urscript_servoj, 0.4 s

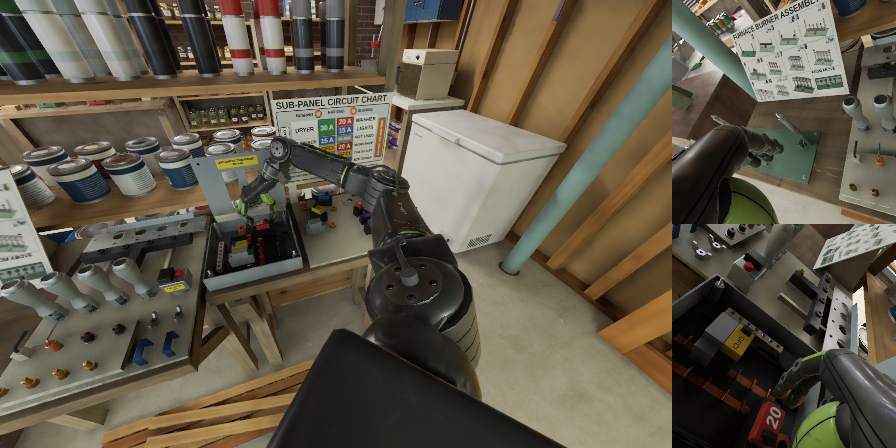R joints 65 66 -55 70 103 -72 -49, 529 -439 924, 0 -1 -100, 69 72 0, 46, tips 14 16 124, 24 77 125, 6 77 125, -10 42 61, -22 40 55. L joints 102 30 -68 84 67 -96 49, 574 137 1145, 0 0 -100, -100 0 0, 96, tips 15 12 123, 21 -106 124, 4 -106 125, -13 -107 122, -28 -104 102. Torso joints 377. Base. Head -61 40. Camera 65 -77 1355, 37 -67 -64, -88 -48 0
servoj([1.1372, 1.1581, -0.9567, 1.2286, 1.8044, -1.2643, -0.8483]) # right
rq_move(133) # right
set_thumb([0.014, 0.016, 0.124]) # right
set_index([0.024, 0.077, 0.125]) # right
set_middle([0.006, 0.077, 0.125]) # right
set_ring([-0.010, 0.042, 0.061]) # right
set_little([-0.022, 0.040, 0.055]) # right
servoj([1.7723, 0.5237, -1.1810, 1.4734, 1.1741, -1.6784, 0.8542]) # left
rq_move(0) # left
set_thumb([0.015, 0.012, 0.123]) # left
set_index([0.021, -0.106, 0.124]) # left
set_middle([0.004, -0.106, 0.125]) # left
set_ring([-0.013, -0.107, 0.122]) # left
set_little([-0.028, -0.104, 0.102]) # left
set_torso([0.377])
set_base([0.000, 0.000, 0.0000])
set_head([-1.0660, 0.6971])

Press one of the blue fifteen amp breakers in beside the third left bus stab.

servoj([1.0438, 1.4225, -0.8912, 1.3826, 1.9635, -1.2987, -0.9160]) # right
rq_move(132) # right
set_index([0.023, 0.077, 0.125]) # right
set_ring([-0.010, 0.041, 0.064]) # right
set_little([-0.021, 0.039, 0.059]) # right
servoj([1.7726, 0.5236, -1.1811, 1.4744, 1.1740, -1.6790, 0.8552]) # left
